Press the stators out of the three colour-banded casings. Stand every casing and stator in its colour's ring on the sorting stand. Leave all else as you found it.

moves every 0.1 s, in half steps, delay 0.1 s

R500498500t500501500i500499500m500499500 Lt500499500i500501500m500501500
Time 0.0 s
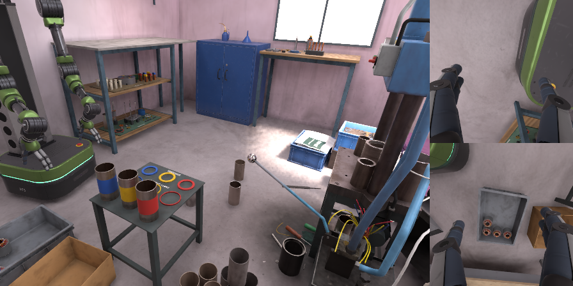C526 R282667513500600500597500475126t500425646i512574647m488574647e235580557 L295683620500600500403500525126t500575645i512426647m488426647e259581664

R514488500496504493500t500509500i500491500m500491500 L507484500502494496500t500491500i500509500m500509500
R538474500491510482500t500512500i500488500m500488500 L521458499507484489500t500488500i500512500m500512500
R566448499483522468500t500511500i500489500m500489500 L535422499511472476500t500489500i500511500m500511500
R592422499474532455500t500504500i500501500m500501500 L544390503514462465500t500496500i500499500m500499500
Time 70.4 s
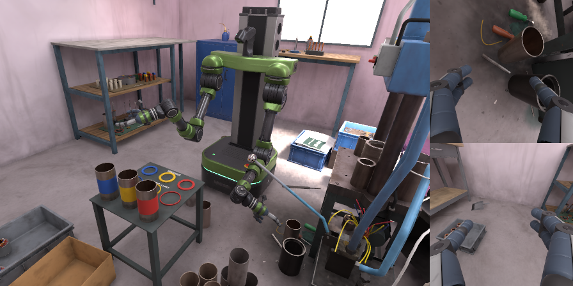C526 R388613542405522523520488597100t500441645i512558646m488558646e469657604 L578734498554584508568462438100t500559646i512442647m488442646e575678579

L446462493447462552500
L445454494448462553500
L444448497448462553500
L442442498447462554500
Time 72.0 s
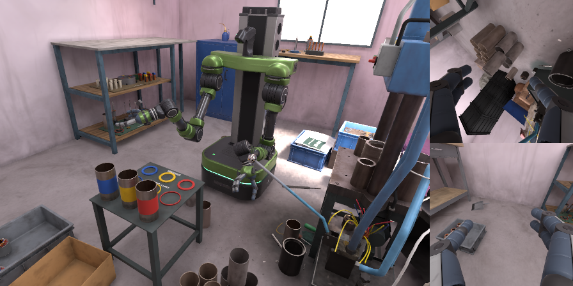C526 R388613542405523523520488597100t500441645i512558646m488558646e469657604 L541686497480556420579558520100t500559646i512442647m488442646e585682600

L460372504458460561500
L461366501459460563500
L464362499459460563500
L467358500459462563500
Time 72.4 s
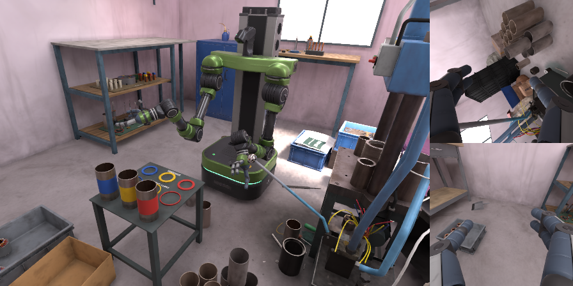C526 R388613542405523523520488597100t500441645i512558646m488558646e469657604 L535665497485530406550585519100t500559646i512442647m488442646e583682599

L471356499460462565500
L475352501459464566500
L479350501460464568500
L486346504460464568500
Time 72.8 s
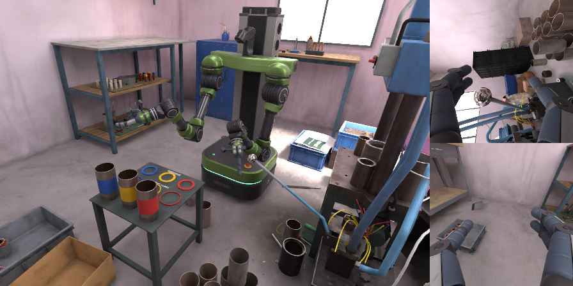C526 R388613542405523523520488597100t500441645i512558646m488558646e469657604 L530641497499506400513599505100t500559646i512442647m488442646e576681593

L493344507461464567500
L499344510461466567500
L506342513461466567500
L515342517462466568500
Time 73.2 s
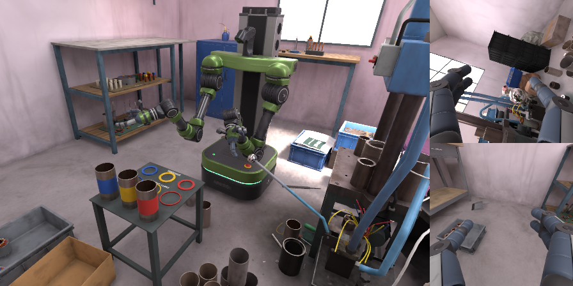C526 R388613542405523523520488597100t500441645i512558646m488558646e469657604 L529616497520489403477596484100t500559646i512442647m488442646e563677585

L523342521462466568500
L534344528462466568500
L542348533462464568500
L552350538464464567500
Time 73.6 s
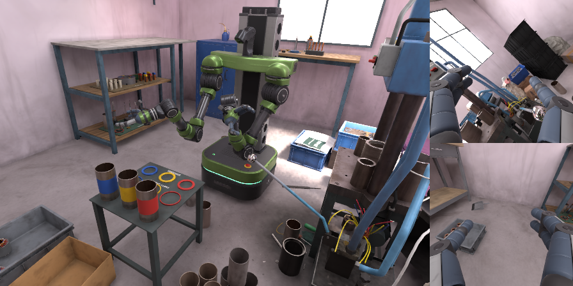C526 R388613542405523523520488597100t500441645i512558646m488558646e469657604 L534591501544483412449576460100t500559646i512442647m488442646e547669576

L560354543464464567500
L571360550464462567500
L579366554464460567500
L590372561466460566500
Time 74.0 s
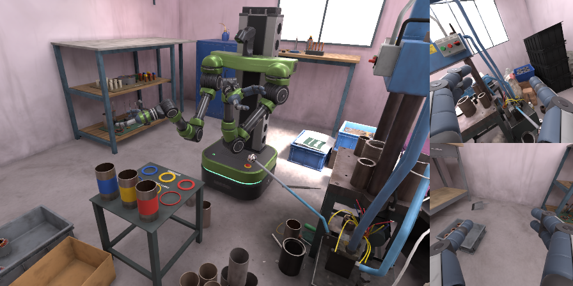C526 R387613542405523523520488597100t500441645i512558646m488558646e469657604 L544568508567488426437544436100t500559646i512442647m488442646e530654568

L595382566467460563500
L590402561472464553500
L575426552479470542500
L549456533488480526500
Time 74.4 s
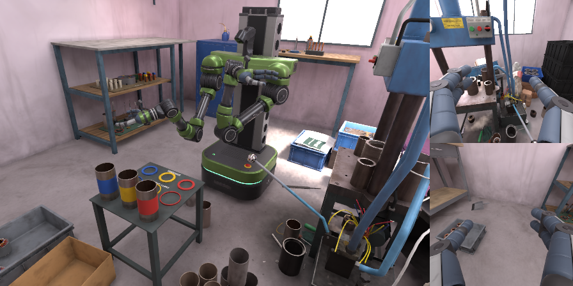C526 R387613542405523523520488597100t500441645i512558646m488558646e469657604 L559550518582503443443511419100t500559646i512442647m488442646e518634561

hold
hold
L504498502498498501500
hold
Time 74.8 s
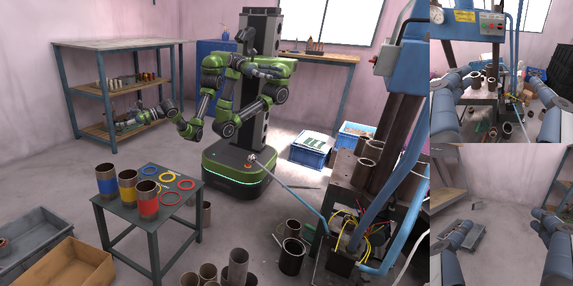C526 R387613542405523523520488597100t500441645i512558646m488558646e469657604 L563547521585508448448503415100t500559646i512442647m488442646e514626559

hold
hold
hold
R502496499
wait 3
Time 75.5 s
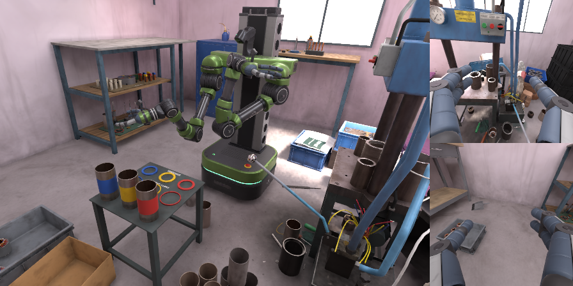C526 R388613542405523523520488597100t500441645i512558646m488558646e469657604 L563547521585508448448503415100t500559646i512442647m488442646e515626559

B500500501
B502501508
B505503522
B509505538
B512508552
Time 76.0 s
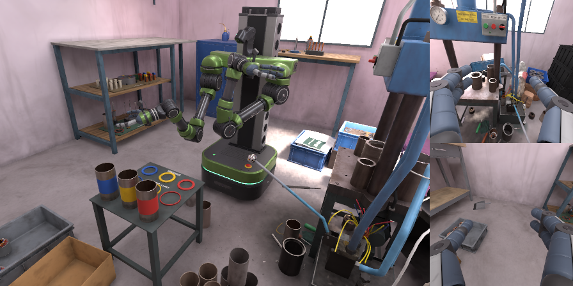C526 R390613537405523520518488598100t500441645i512558646m488558646e470657600 L566546520587508451450502413100t500559646i512442647m488442646e517626557

B514509562
R503498501 B515511570
B516511574
B516511573
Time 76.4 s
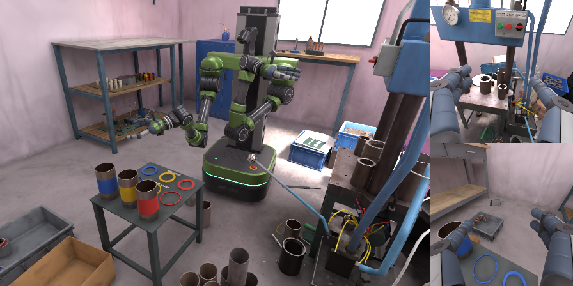C526 R413613504403523503501488599100t500441645i512558646m488558646e480657581 L589547518594508466466503406100t500559646i512442647m488442646e534626545

B515510569
L499498503 B514509561
B511507549
B508505535
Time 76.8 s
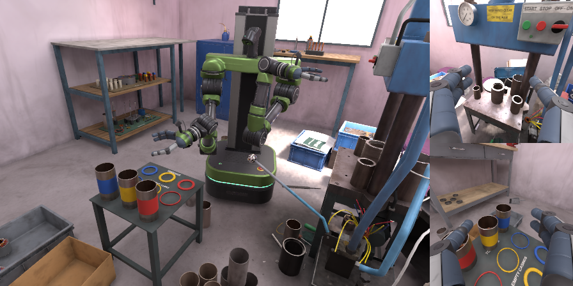C526 R446613471404523484481488597100t500441645i512558646m488558646e496657560 L616547520599508486486503401100t500559646i512442647m488442646e556626536

B504503520
hold
hold
hold
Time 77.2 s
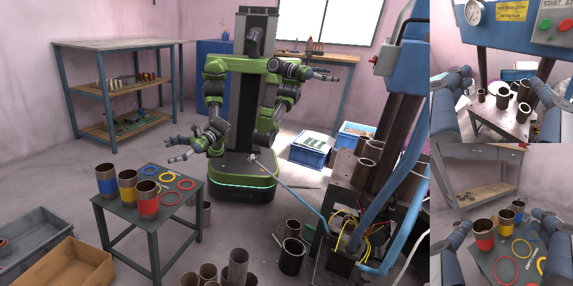C526 R459613461405522477474488596100t500441645i512558646m488558646e503657554 L625547522599508493492503400100t500559646i512442647m488442646e564626534

hold
hold
hold
R497524488495498503500t500505500i500495500m500495500 L516478492498504497500t500496500i500503500m500505500
R493552474491496508500t500506500i500494500 L533458484496508493500t500490500i500510500m500506500
